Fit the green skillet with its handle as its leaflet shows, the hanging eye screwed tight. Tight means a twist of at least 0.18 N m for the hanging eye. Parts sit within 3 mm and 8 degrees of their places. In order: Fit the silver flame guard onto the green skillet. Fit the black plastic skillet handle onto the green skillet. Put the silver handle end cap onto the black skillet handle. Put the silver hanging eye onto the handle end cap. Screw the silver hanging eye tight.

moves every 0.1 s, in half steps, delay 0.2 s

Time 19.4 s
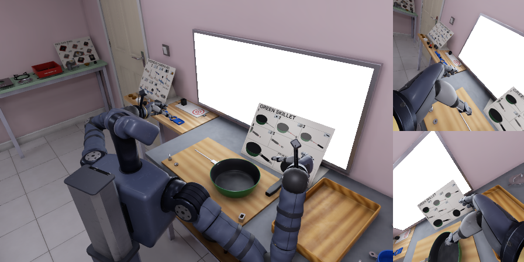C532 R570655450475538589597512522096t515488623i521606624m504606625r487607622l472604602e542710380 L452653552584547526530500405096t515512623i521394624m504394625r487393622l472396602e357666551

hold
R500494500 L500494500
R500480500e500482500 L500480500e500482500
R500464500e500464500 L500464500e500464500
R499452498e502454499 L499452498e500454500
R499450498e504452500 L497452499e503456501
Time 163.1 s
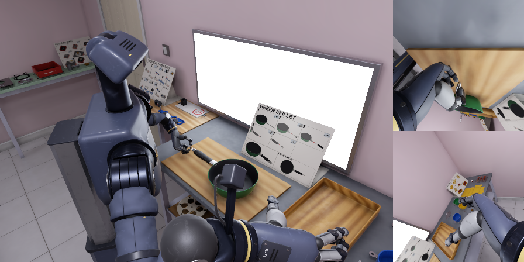C532 R534593331551538577580512441096t515488623i521606624m504606625r487607622l472604602e462648307 L476720565585534461549422538009t518470606i518436608m506456574r490459566l478461560e391651546

L505498497482490540500
L502498499493496516500
hold
hold
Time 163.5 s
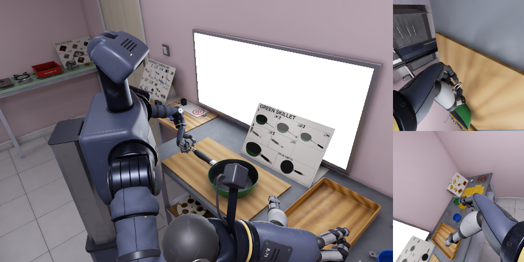C532 R534593331551538577580512441096t515488623i521606624m504606625r487607622l472604602e462648307 L477720565573556461567449553009t518470606i518436608m506456574r490459566l478461560e400647554

hold
hold
L506498494t500495500i501505500
L510498490
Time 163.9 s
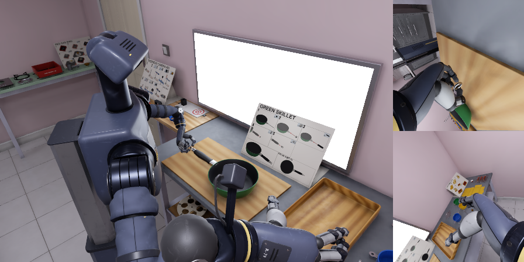C532 R534593331551538577580512441096t515488623i521606624m504606625r487607622l472604602e462648307 L477720565574555461567449553009t518470606i518436608m506456574r490459566l478461560e400647554

L511496491
L511496498501500497500i500505500
L508496502505502488500t500499500i500505500
L503496501511506475500t500499500i500505500
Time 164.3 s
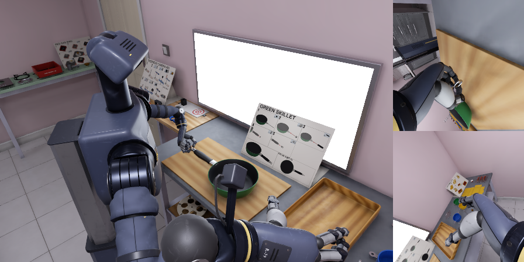C532 R534593331551538577580512441096t515488623i521606624m504606625r487607622l472604602e462648307 L479719563574555461567448553001t518465607i519441608m506456574r490459566l478461560e401647554

L496498498522512450500t500498500i501505500
L494500497533520428500t500497500i501505500
L491500496544526417500t500497500
L492500498551532413500t500496500
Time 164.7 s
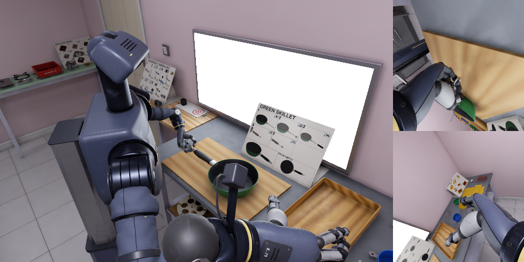C532 R534593331551538577580512441096t515488623i521606624m504606625r487607622l472604602e462648307 L480718563586533460548421538000t518463607i519447608m506456574r490459566l478461560e392652546

L493504500557538414500t500496500
L496504500561544418500t500498498i500503498l500500499
L496506498567548424500t501496496i501506496m500500497r500500498l501500498
L496506498573548430500r500500497l501500497
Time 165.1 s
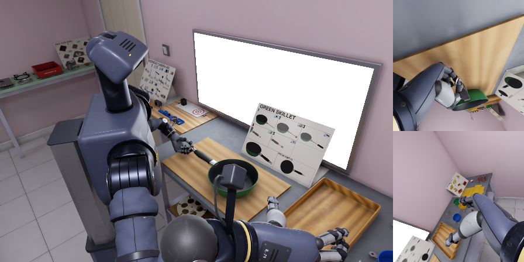C532 R534593331551538577580512441096t515488623i521606624m504606625r487607622l472604602e462648307 L478717562584501446501400500000t518460607i519448609m506456574r490459566l478461560e387662532

L497506499580544438500t500496498i501506497m500500497
L497504499584538442500m500500497r500500497l501499497
L497504499586530446500i501505497m500500497r500500497
L499504498584522449500m500500497l501500498
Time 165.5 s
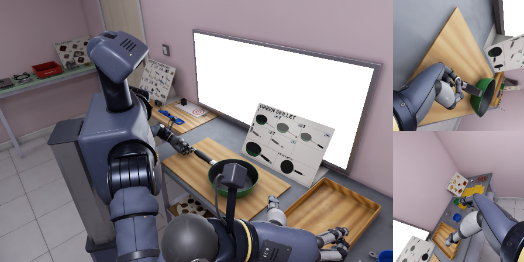C532 R534593331551538577580512441096t515488623i521606624m504606625r487607622l472604602e462648307 L476719561558506419443432454000t518460606i519450608m506456571r490460563l479461557e395672524

L499504498569514460500t500494497i501506496m500500497r500500497l500500498
L500502500555508471500t501493496i501507495m500500497l500500498
L500502500548504475500t501491495i502508494m500500497r500499497l500500498
L500502500544502477500t502491495i502510494m500500497l500499498
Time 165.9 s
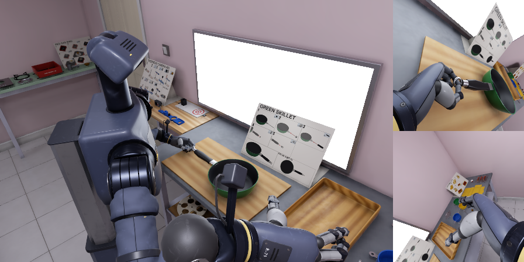C532 R534593331551538577580512441096t515488623i521606624m504606625r487607622l472604602e462648307 L476721561554531422423481439000t517460606i519450607m506456567r490460559l479460554e397677518

L500500500536500482500t502489494i501510494m500500497r500499498
L500500500527500487500i502511493m500499498
L500500500514500492500r499499499l500499499
Lr499499499
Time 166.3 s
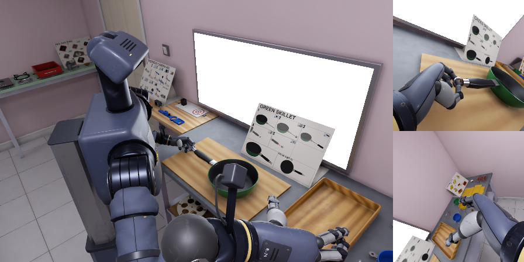C532 R534593331551538577580512441096t515488623i521606624m504606625r487607622l472604602e462648307 L476722561559544432422509438000t518460606i519450607m506456563r490459557l479460552e399680512

Ll500499499
Lr500499499
hold
L500498500502500499500
hold
L500498500503498498500
L500500500515498494500
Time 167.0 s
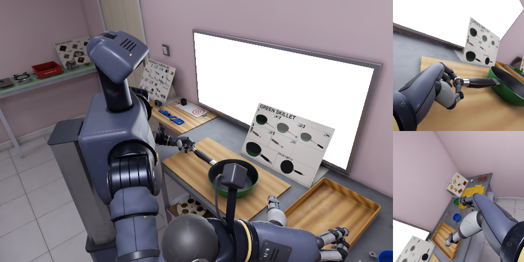C532 R534593331551538577580512441096t515488623i521606624m504606625r487607622l472604602e462648307 L476722562560544433422511438000t518460606i520450607m506455563r490457556l478458551e399680512

L500500500528498488500
L500500500544494480500
L502500499554492474500t501488493
L500500500557488472500
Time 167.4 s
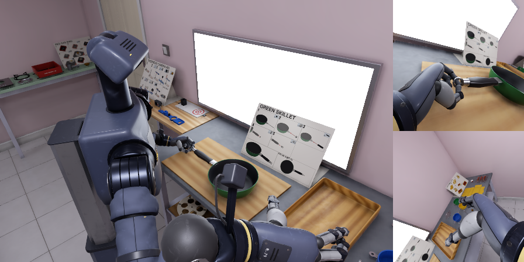C532 R534593331551538577580512441096t515488623i521606624m504606625r487607622l472604602e462648307 L476722562565550443425529440000t518460606i520450607m506455563r490457556l478458551e400682507

L500500500556486473500
L500500500546484476500
L502500499534488483500
L500500500520492491500
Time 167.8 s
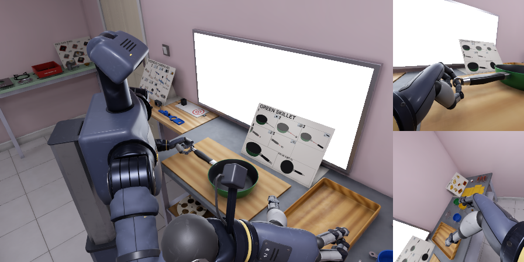C532 R534593331551538577580512441096t515488623i521606624m504606625r487607622l472604602e462648307 L477723563578554468438561451000t519460606i520450607m506455563r490457556l478458551e405685500

hold
hold
hold
hold
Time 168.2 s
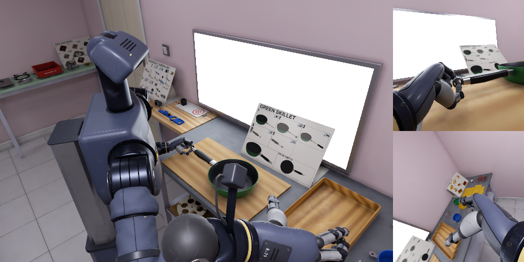C532 R534593331551538577580512441096t515488623i521606624m504606625r487607622l472604602e462648307 L477723564582553478444569455000t519460606i519450607m506455563r490457556l478458551e408686496

hold
L500496500
L500496500501500497500
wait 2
L501496502488506507500t500491495i502509495
L504494502470512515500t500497498i501503498e470486531
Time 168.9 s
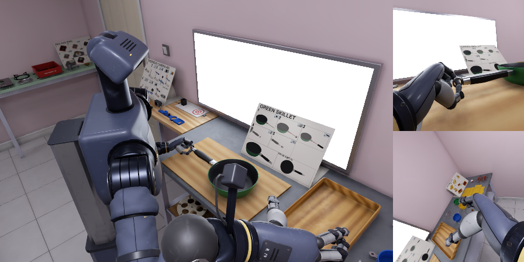C532 R534593331551538577580512441096t515488623i521606624m504606625r487607622l472604602e462648307 L477723564582552478444569455000t519460606i519450607m506455563r490457556l478458551e408686496

L505494504449516524500t500501500i500499500
L503496505433518532500t501502500i500497501m500500501
L498498508421514539500t500510501i498487500m500501505r500503503l500501501
L493500511412510544500t498518501i497480500m500500506r500502506l501502505
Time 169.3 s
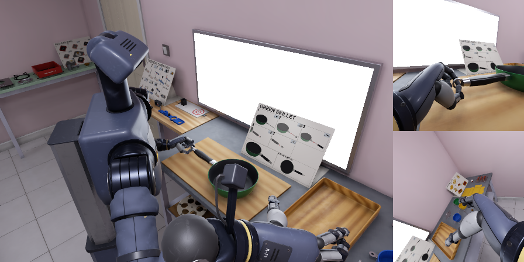C532 R534593331551538577580512441096t515488623i521606624m504606625r487607622l472604602e462648307 L478722563574554460433552446000t518461606i520450608m506455563r490457556l478458551e403684502

L489502513407502547500t496523505i496474502m500500506r500501505l500502504
L486500512410494547500t496518507i497480505m500500506r500500503
L488496511439494535500t498511503m500501505r500500502l501502503
L492492509469494518500t499504501r500500502
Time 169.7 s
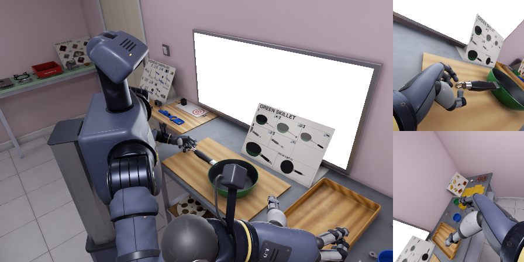C532 R534593331551538577580512441096t515488623i521606624m504606625r487607622l472604602e462648307 L476721564555532422423482438026t516481609i516426609m506456569r490459561l478460555e398675522

L488486511474494515500r500500502
L485476518470492520500m500500501r500500502l500500501
L482462524466492522500r500500502l500499501
L480450525467492519500r500500502
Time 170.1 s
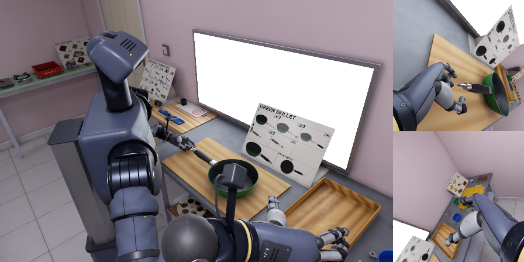C532 R534593331551538577580512441096t515488623i521606624m504606625r487607622l472604602e462648307 L473718567555517418432452445036t515488612i515419613m506457574r490460563l479462557e396671527

L481442523474494515500r500500502l500499501
L485442518484496509500
L488454511l500500501
L492470507498500501500
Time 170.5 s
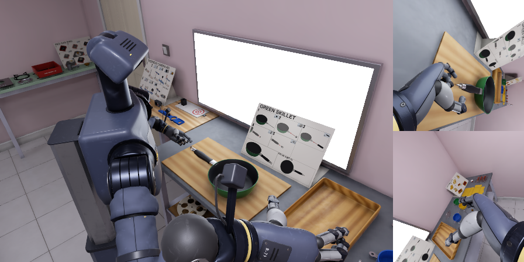C532 R534593331551538577580512441096t515488623i521606624m504606625r487607622l472604602e462648307 L469708571557508418441434453035t515488612i515419613m506456574r490460565l479461559e392667531

L498484504
hold
hold
hold
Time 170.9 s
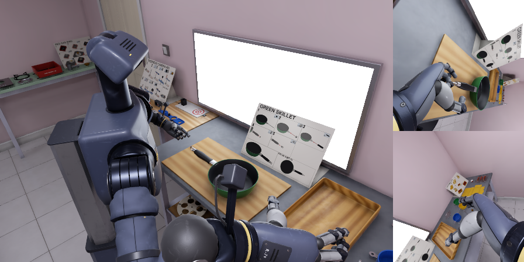C532 R534593331551538577580512441096t515488623i521606624m504606625r487607622l472604602e462648307 L468701573558506418443432454035t515488612i515419613m506456574r490460566l479461559e389664532

hold
hold
hold
L500502500
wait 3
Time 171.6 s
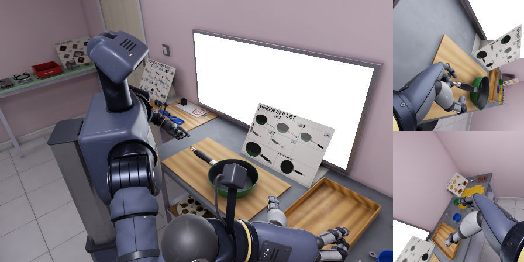C532 R534593331551538577580512441096t515488623i521606624m504606625r487607622l472604602e462648307 L468701573558506418443432454035t515488612i515419613m506456574r490460566l479461559e389664532

hold
hold
hold
hold
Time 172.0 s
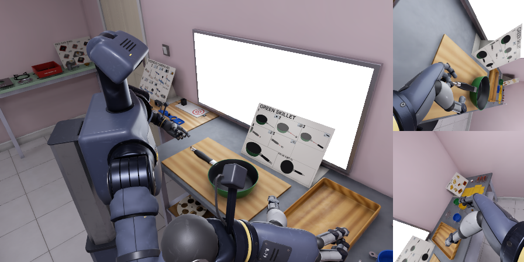C532 R534593331551538577580512441096t515488623i521606624m504606625r487607622l472604602e462648307 L468701573558506418443432454035t515488612i515419613m506456574r490460566l479461559e389664532

hold
hold
hold
hold
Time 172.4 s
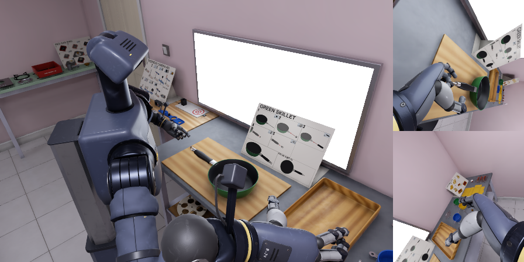C532 R534593331551538577580512441096t515488623i521606624m504606625r487607622l472604602e462648307 L468701573558506418443432454035t515488612i515419613m506456574r490460566l479461559e389664532

done
